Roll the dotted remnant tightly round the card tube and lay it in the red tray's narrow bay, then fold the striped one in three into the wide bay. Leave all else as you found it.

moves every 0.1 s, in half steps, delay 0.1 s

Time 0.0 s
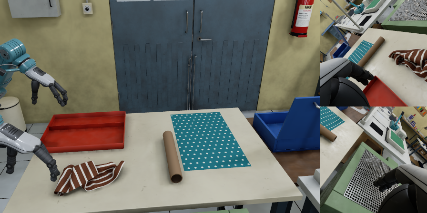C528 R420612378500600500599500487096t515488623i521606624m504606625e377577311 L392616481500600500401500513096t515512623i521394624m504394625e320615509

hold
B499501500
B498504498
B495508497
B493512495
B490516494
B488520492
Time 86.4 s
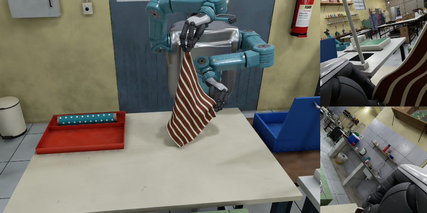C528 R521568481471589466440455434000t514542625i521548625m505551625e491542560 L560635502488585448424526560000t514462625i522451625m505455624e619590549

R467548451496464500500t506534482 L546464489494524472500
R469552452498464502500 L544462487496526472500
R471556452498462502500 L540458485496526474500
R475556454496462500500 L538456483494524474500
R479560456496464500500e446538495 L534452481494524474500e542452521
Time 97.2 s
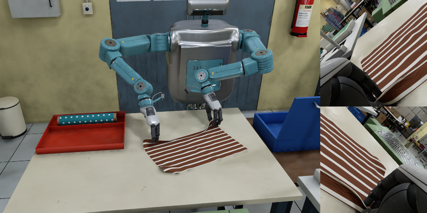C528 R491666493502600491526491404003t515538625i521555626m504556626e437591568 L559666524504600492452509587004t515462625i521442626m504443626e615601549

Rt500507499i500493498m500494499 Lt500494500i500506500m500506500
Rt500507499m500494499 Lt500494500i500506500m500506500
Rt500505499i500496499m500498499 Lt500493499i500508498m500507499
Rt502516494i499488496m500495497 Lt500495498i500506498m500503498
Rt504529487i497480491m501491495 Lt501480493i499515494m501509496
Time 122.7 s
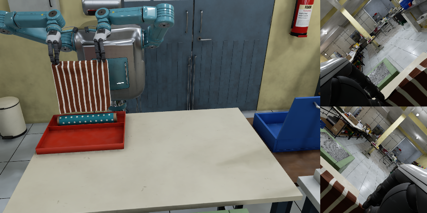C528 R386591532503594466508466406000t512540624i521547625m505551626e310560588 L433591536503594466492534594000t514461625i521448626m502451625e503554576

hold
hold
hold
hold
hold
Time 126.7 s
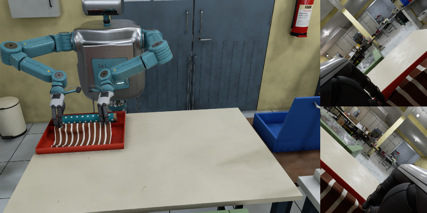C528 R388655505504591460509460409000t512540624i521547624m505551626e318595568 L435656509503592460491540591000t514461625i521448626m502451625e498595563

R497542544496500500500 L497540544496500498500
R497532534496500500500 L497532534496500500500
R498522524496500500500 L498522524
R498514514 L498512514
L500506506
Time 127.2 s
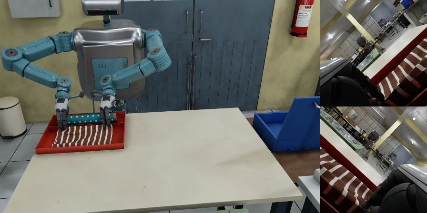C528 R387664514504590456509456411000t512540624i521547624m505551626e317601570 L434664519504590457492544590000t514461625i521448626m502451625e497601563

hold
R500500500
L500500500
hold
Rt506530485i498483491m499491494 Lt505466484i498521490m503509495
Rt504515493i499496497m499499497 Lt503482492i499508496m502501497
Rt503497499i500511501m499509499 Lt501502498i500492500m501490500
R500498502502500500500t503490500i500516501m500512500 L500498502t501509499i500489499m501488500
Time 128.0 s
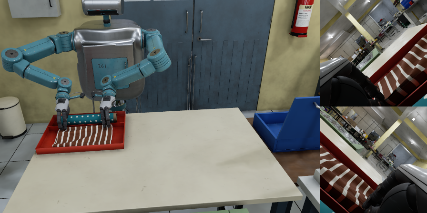C528 R387665515504590456509456410000t512541623i521548625m504552625e317601570 L434665519504590457492543590000t514461625i521447626m503449625e497601563

Rt505488502i501516501m500511501 L500498502502500500500t501511500i500489499m502487501
R500498502502500500500 L500498502
R500498502504500500500t501496501i500503500m500502501 L500498502504500500500t500503500i500497500m501497500
R500494502506500500500t499500500 L500496504504500500500t500501500
R498488502510500500500m500499500e502478498 L500488502510500500500i500501500
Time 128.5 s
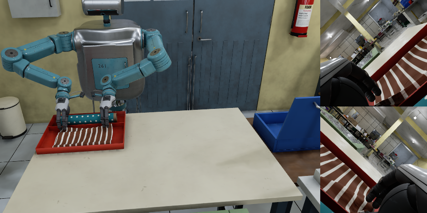C528 R387664515504591459509459409020t516530625i521565625m504564626e317600570 L434664520504591459492541591019t515469624i521436625m505436625e497601563

R498480502518500502500i500499500 L498480500518500502500m499501500
R502480496526500504500 L498478496526500502500
R506484490532500503500 L498482488530500504500
R508496486528500504500 L496498484528500504500
R508516484522500502500 L496516484522500502500
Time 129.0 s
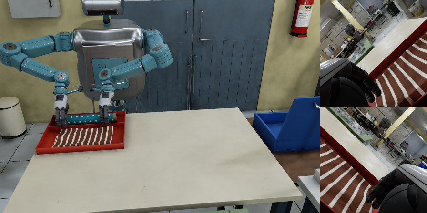C528 R387660515502598478509478403018t515530625i521563625m504563626e319591568 L434660519502597478491523597018t515470624i521437625m504437625e500596563

R506530488514500500500 L498530488512500502500
R502534496 L498534494
R500524500 L500526500
R500508500 L500508500500500500500
R500484500e500484500 L500482500
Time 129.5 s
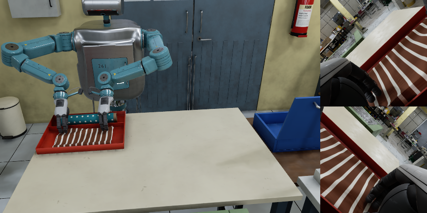C528 R388667513502599486509486401018t515530625i521563625m504563626e321594566 L433667518501599485491515598018t515470624i521437625m504437625e499600563

R498456500 L502456500
R494434502500498502500 L506434504500502500500e516456502
R486420504502494502500 L512418508502506500500e526444506
R476414508504490500500 L520412512504510500500e538442511
R468412510504486500500 L528414516504514500500
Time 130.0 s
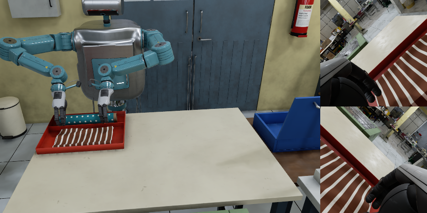C528 R386652514502599487512487402018t515530625i521563625m504563626e316583571 L435652519501599486494514599018t515470624i521437625m504437625e504589565

R464416513504484502500 L534418519506516500500
R464422513504484502500 L534422519506516498500
R468434510504488500500 L528434516504512498500
R478452506504490500500 L520452512504508500500e526472518
R486474502 L512472506502506500500e514478512
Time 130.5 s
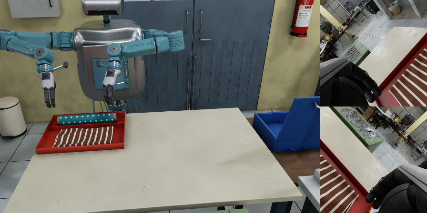C528 R378632517503600491525490404018t515530625i521563625m504563626e307577583 L443632523500599490506510599018t515470624i521437625m504437625e516579570

R494490500
hold
hold
hold
hold
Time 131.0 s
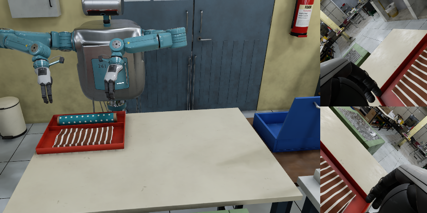C528 R376630517503600491526491404018t515530625i521563625m504563626e306577583 L444630524500600490508510599018t515470624i521437625m504437625e517577571

hold
L500500500
hold
hold
hold
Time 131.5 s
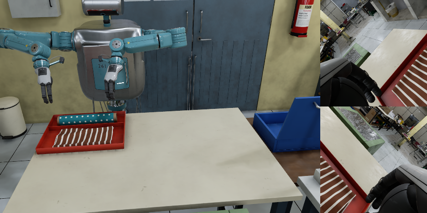C528 R376630517503600491526491404018t515530625i521563625m504563626e306577583 L444630524500600490508510599018t515470624i521437625m504437625e517577571

done
